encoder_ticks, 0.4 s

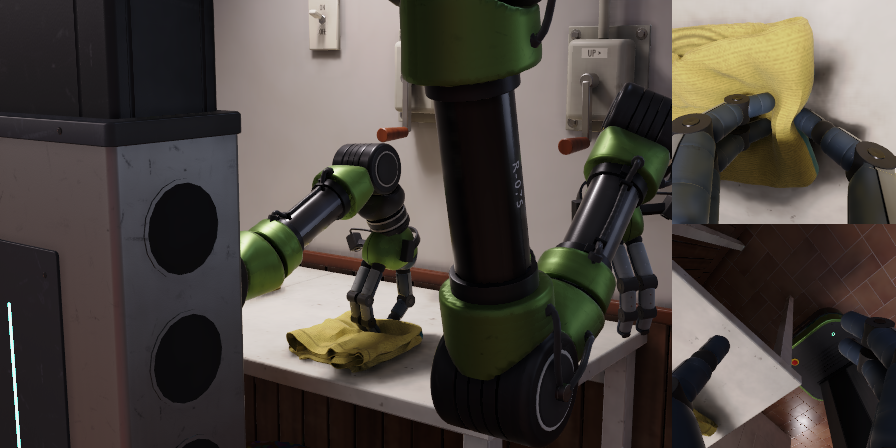R joints 0 6 126 31 -98 140, 501 -164 122, 9 0 -100, -61 -79 -6, 89, tips 0 -54 145, 12 53 147, -12 53 147. L joints -1 12 102 5 -86 171, 548 210 21, -20 4 -98, 96 -19 -21, 15, tips 0 17 145, 12 -16 145, -12 -16 145. Torso joints 551. Base. Camera -561 -623 431, 76 62 -18, 63 -77 -1
2046,2111,3481,2396,938,3644,89,0,-54,145,12,53,147,-12,53,147,2038,2182,3205,2101,1074,3989,15,0,17,145,12,-16,145,-12,-16,145,551,0,0,2048

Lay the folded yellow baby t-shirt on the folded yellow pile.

2046,2111,3481,2396,938,3644,90,0,-54,145,12,52,147,-12,52,146,2039,2174,3216,2101,1071,3988,0,0,5,140,12,-8,143,-12,-8,143,551,0,0,2048
